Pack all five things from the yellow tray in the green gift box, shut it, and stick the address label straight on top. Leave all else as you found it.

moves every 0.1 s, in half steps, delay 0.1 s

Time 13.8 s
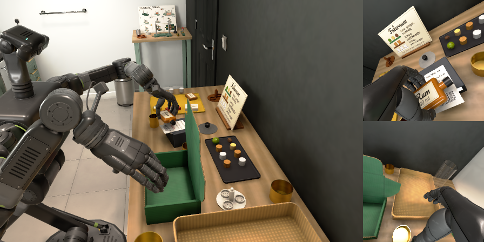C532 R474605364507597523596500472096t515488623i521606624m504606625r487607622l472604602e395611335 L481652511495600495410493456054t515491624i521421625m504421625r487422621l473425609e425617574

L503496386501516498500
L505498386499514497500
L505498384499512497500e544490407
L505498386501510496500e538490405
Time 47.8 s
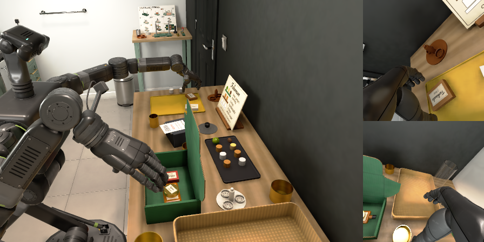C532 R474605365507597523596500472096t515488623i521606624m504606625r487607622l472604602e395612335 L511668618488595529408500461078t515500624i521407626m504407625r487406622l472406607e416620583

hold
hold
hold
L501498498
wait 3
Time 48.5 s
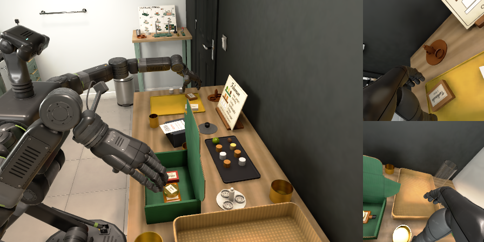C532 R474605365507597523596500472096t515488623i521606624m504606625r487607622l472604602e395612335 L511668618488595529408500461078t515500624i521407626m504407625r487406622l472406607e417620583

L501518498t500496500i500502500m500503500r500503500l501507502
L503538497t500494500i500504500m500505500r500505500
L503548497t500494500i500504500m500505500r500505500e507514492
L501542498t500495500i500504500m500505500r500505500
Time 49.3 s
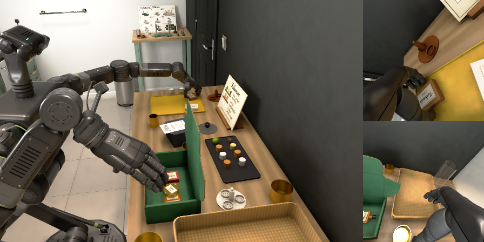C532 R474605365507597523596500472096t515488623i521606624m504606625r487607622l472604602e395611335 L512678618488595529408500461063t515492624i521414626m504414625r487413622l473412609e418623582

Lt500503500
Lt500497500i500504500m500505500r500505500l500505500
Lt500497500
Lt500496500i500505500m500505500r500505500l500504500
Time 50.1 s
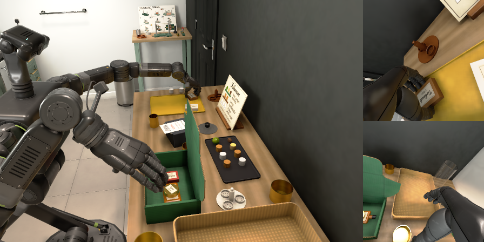C532 R474605365507597523596500472096t515488623i521606624m504606625r487607622l472604602e395612335 L512678618488595529408500461048t515485625i521422626m504422625r487422622l473420609e418623582

Lt500494499i500502499
Lt501489498i500504499m500501499
Lt501488498i500506499m500503499
hold
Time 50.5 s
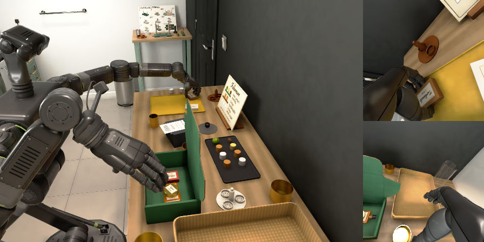C532 R474605365507597523596500472096t515488623i521606624m504606625r487607622l472604602e395612335 L512678618488595529408500461046t515484624i521422625m504422625r487427622l473425609e418623582

Li500508499m500505499r500502500l500502500
Lt500490499
hold
hold
L497478492498502499500
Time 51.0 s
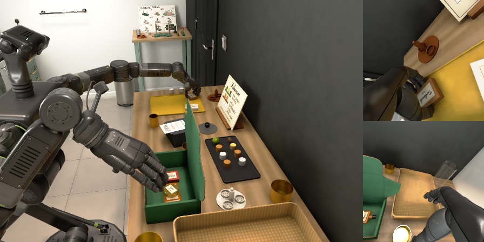C532 R474605365507597523596500472096t515488623i521606624m504606625r487607622l472604602e395611335 L512678618488595529408500461045t515484624i521423625m504423625r487428622l473427609e418623582

L494462476499506497500
L490450447499510497500
L484452419501510498500
L481456399498510499500
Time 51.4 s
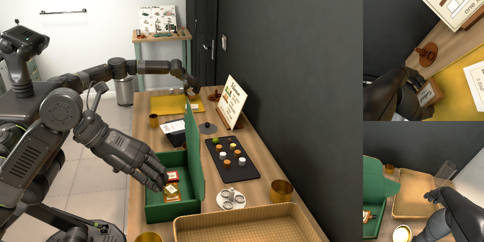C532 R474605365507597523596500472096t515488623i521606624m504606625r487607622l472604602e395611335 L511671611490595529406501466045t515484624i521424625m504423625r487428622l473427609e415621585

L477464391498510499500e482478514
L476470388498508499500
L475474390498508499500
L474474388498508499500
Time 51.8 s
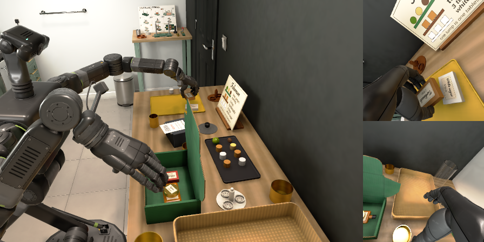C532 R474605365507597523596500472096t515488623i521606624m504606625r487607622l472604602e395612335 L507665589493595529404502471045t515484624i521424625m504423625r487428622l473427609e410617588

L474474388498506499500
L472476389498506499500e515486489
L471478391497506501500e516484487
L468480392499506502500e519484484
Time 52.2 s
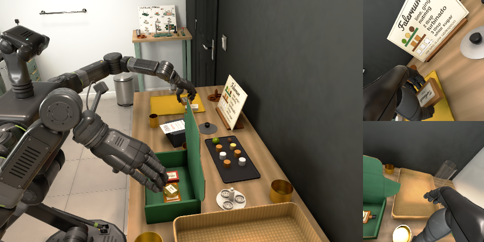C532 R474605365507597523596500472096t515488623i521606624m504606625r487607622l472604602e395612335 L502660567496596528403503476045t515484624i521424625m504423625r487428622l473427609e411615588

L467480389e526484478
L464480392500504500500
L464478392498504499500
L463482390497504501500
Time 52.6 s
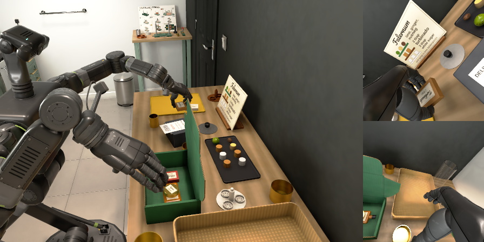C532 R474605365507597523596500472096t515488623i521606624m504606625r487607622l472604602e395611335 L495656545497596528402503479045t515484624i521424625m504423625r487428622l473427609e416612583

L464484392499504502500e544482452
L467486391e546480447
L468486392t499488499i500506500r500502499e549484437
L472488389499502502500e550484429
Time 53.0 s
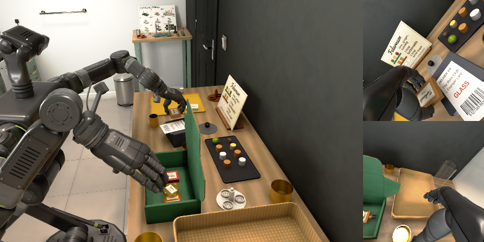C532 R474605364507597523596500472096t515488623i521606624m504606625r487607622l472604602e395612335 L488654523497596528402502481045t515484624i521424625m504423625r487428622l473427609e424609575

L474488388
L479492387
L483496387499502502500
L489498387501502503500e541490398
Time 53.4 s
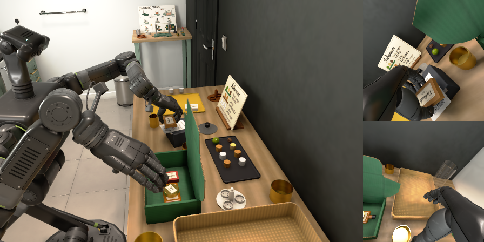C532 R474605364507597523596500472096t515488623i521606624m504606625r487607622l472604602e395612335 L484652500496596528402501482045t515484625i521424626m504423625r487428621l473427609e434606559

L493498388e532476392
L496498387500502500500e524466387
L498502388500502500500
L500500387
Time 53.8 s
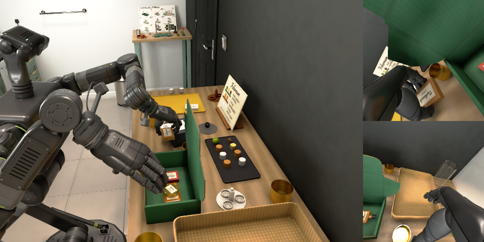C532 R474605364507597523596500472096t515488623i521606624m504606625r487607622l472604602e395612335 L483652476495595529401500483045t515484625i521424626m504423625r487428621l473427609e440603538

L502504387500502500500
L503506390500504500500
L503506396
L503508418501504498500
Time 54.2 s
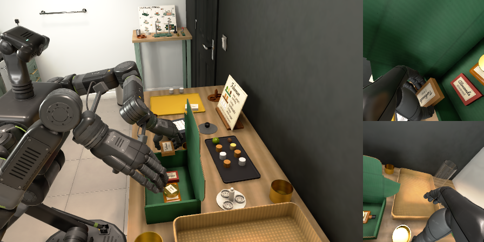C532 R474605364507597523596500472096t515488623i521606624m504606625r487607622l472604602e395612335 L483654453495595530401500485045t515484625i521424626m504423625r487428621l473427609e442604516

L503510441501504498500
L501506470
L499500491
hold
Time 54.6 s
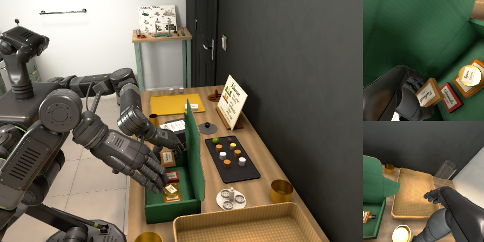C532 R474605364507597523596500472096t515488623i521606624m504606625r487607622l472604602e395612335 L484655443496595531401500487045t515484625i521424626m504423625r487428621l473427609e441606502

hold
hold
hold
hold
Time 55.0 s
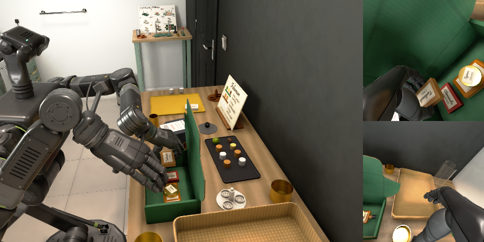C532 R474605364507597523596500472096t515488623i521606624m504606625r487607622l472604602e395612335 L484655443496595531401500487045t515484625i521424626m504423625r487428621l473427609e441606502

hold
hold
L498522506
L497548507
L496568505499500502500
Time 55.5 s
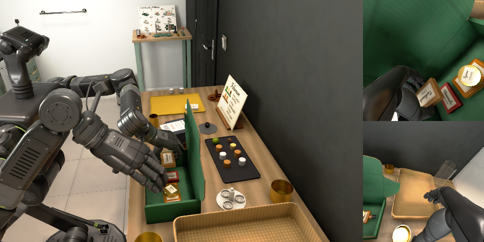C532 R474605364507597523596500472096t515488623i521606624m504606625r487607622l472604602e395612335 L484658443496595531401500487045t515484625i521424626m504423625r487428621l473427609e441607502

L497570503e506558496
L497562501e504556495
L497548501
L497526501
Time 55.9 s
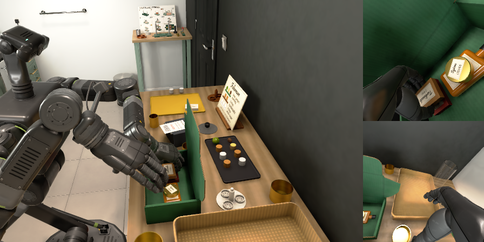C532 R474605364507597523596500472096t515488623i521606624m504606625r487607622l472604602e395611335 L484672443495595530401499487045t515484625i521424626m504423625r487428621l473427609e442617503

hold
hold
hold
L499496504t500494499i499503499m500502500r500501500
Lt500499500i500501500m500501500r500501500
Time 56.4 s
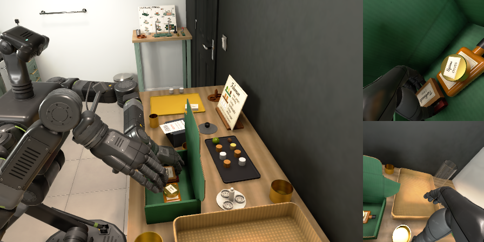C532 R474605364507597523596500472096t515488623i521606624m504606625r487607622l472604602e395612335 L484674443496595530401500487045t515484625i521424626m504423625r487428621l473427609e442619503

L499494504t500501500i500499500m500499500r500499500l500499500
Lt500501500i500498500m500498500r500498500l500498500
L497494501t500502500i500498500m500497500r500497500l500497500
L497492501t500503500i500497500m500497500r500496500l500496500
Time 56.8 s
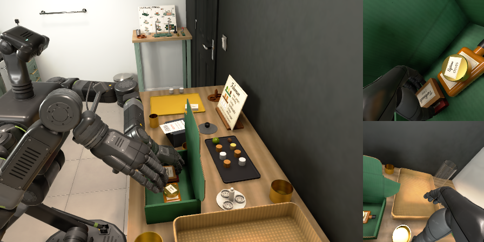C532 R474605364507597523596500472096t515488623i521606624m504606625r487607622l472604602e395612335 L484674443496595530401500487049t515486625i521422626m504421625r487427621l473426609e442619503

L497476501500498500500t500508500i500492500m500492500r500488500l500487500
L498458506498496499500t500511500i500489500m500489500r500484500l500485499
L497434520494492500500t500508500m500492500l500488499
L493420540487488499500m500496500
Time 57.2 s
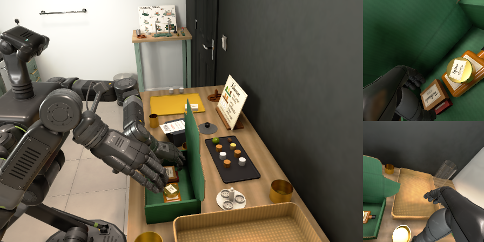C532 R474605364507597523596500472096t515488623i521606624m504606625r487607622l472604602e395612335 L484668443495595530401500485067t515495625i521412626m504412625r487413622l473411609e442617503

L491420569480486497500l500498499e508460586
L490434595476486495500e503450617
L492452612474484496500e495460631
L495466616475482497500
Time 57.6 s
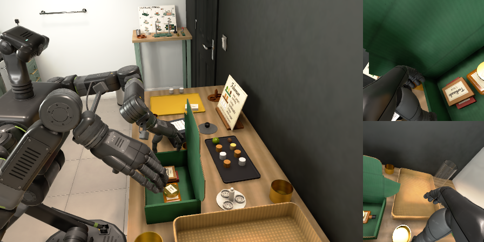C532 R474605364507597523596500472096t515488623i521606624m504606625r487607622l472604602e395612335 L483654457496599515403499476072t515497625i521410626m504410625r487409621l473411609e443609519

L498478619478480496500
L504486619482478495500
L510490621487474495500e469508604
L513494618489472494500e465504592
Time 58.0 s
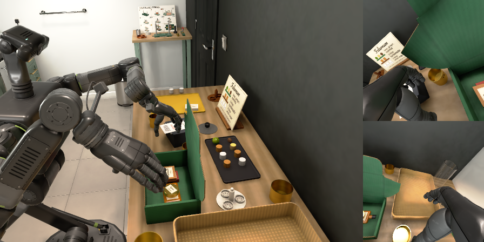C532 R474605364507597523596500472096t515488623i521606624m504606625r487607622l472604602e395611335 L483650480498600500407498463072t515497625i521410626m504410625r487409621l473411609e440608545

L515498619493470495500
L518500616495470496500
L522504617497468497500
L524508616498466495500
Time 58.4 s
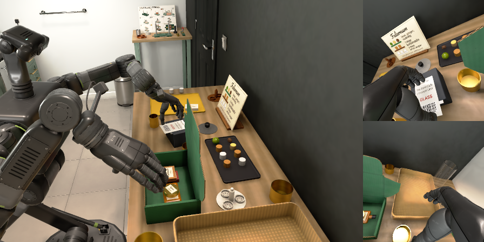C532 R474605364507597523596500472096t515488623i521606624m504606625r487607622l472604602e395612335 L487650504502600495417498444072t515497625i521410626m504410625r487409621l473411609e433610562

L525510614499464497500e470508544
L526510612501464498500e474502535
L528512613503464499500e475504531
L529514614503464499500e480506524
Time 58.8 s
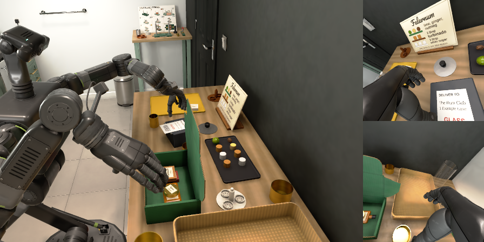C532 R474605364507597523596500472096t515488623i521606624m504606625r487607622l472604602e395612335 L493652526505600495433499426072t515497625i521410626m504410625r487409621l473411609e426612572

L528518611502464501500
L531516610501464503500
L531518610501464503500
L531522610503462503500
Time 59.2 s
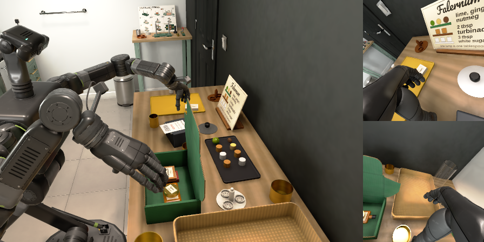C532 R474605364507597523596500472096t515488623i521606624m504606625r487607622l472604602e395611335 L499656549504600497454499411072t515497625i521410626m504410625r487409621l473411609e423614576

L530524608503464503500
L530526608503464503500e517506483
L530528606501464503500e519506477
L529530599501466503500e527510468
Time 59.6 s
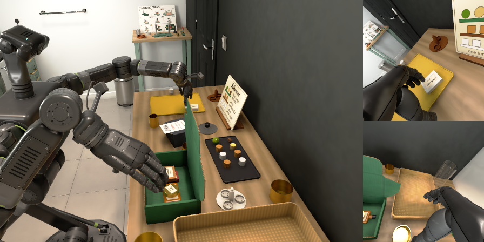C532 R474605365507597523596500472096t515488623i521606624m504606625r487607622l472604602e395611335 L506662571502600499478500402072t515497625i521410626m504410625r487409621l473411609e424616575

L521534574501474503500
L514532548502484501500
L506520524502492501500
hold
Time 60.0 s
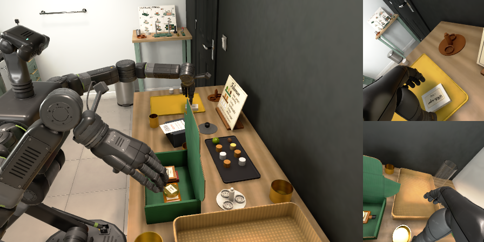C532 R474605365507597523596500472096t515488623i521606624m504606625r487607622l472604602e395612335 L510668585500600499494499400072t515497625i521410626m504410625r487409621l473411609e429619569

hold
hold
hold
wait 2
L500498500
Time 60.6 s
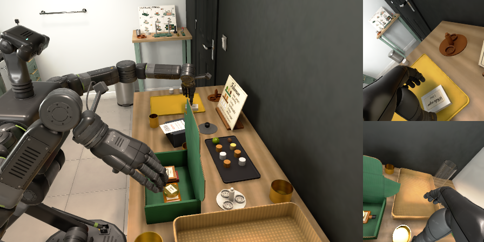C532 R474605365507597523596500472096t515488623i521606624m504606625r487607622l472604602e395612335 L510669585500600500495500400072t515497625i521410626m504410625r487409621l473411609e430619568

hold
L498500499
hold
L497498501
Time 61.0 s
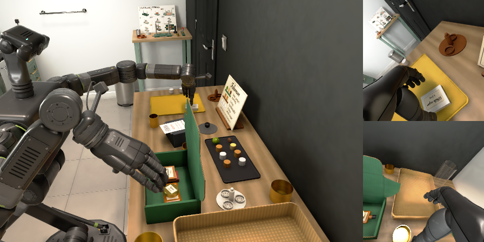C532 R474605365507597523596500472096t515488623i521606624m504606625r487607622l472604602e395612335 L511669585500600500495500400072t515497625i521410626m504410625r487409621l473411609e430620568

hold
L496508499t500497500i500504500m500505500r500505500l499503500
L493526497l499503500
L492540499m500505500r500505500l499502500
L496542500t500497500i500504500m500505500r500505500l499498499
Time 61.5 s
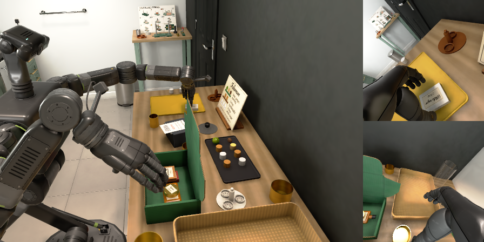C532 R474605364507597523596500472096t515488623i521606624m504606625r487607622l472604602e395612335 L510672584500600500495500400066t515495625i521413626m504414625r487414621l473417611e430621569

L497534501t500497500i500504500m500505500r500505500l499497498
Li500504500m500505500r500505500l499496498
Lt500497500i500504500m500505500r500505500l499492498
Lt500497500i500505500m500505500r500505500
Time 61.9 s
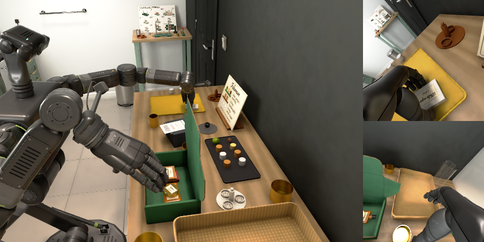C532 R474605365507597523596500472096t515488623i521606624m504606625r487607622l472604602e395612335 L510678584500600500495500400058t515492625i521418626m504420625r487419621l473417611e429624569

L497498501t500497500i500505500m500505500r500505500
Lt500496500i500505500m500505500r500505500
Lt500496500i500506500m500505500r500505500
Lt500500499i500506500m500502500r500505500
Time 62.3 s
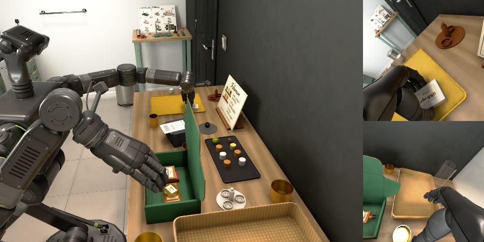C532 R474605365507597523596500472096t515488623i521606624m504606625r487607622l472604602e395612335 L510678584500600500495500400049t515489625i521424626m504426626r487426622l472410609e429624569

Lt500501500i500506500m500500499r500505500
Lt500497500i500501500m500501500r501500500
Lt500491499i500502499m500502499r501500500
Lt501485499i500503499m500504500r500501500
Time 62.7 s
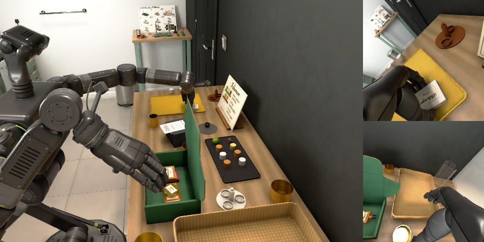C532 R474605365507597523596500472096t515488623i521606624m504606625r487607622l472604602e395612335 L510678584500600500495500400048t515490625i521428626m504427625r488428622l472410609e429624569

Li500505499m500504499r500501500
L498494499t500487499i500507499m500505499r500502499
L496474494501506498500i500508499
L495448485501512498500
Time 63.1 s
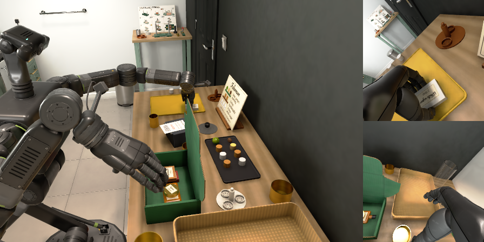C532 R474605365507597523596500472096t515488623i521606624m504606625r487607622l472604602e395612335 L510678584500600500495500400045t516487624i521427626m504427625r488428622l472410609e429624569

L488432463500522500500r500501500e483464523
L485430439500530500500
L477438414500536500500
L476448401498536499500
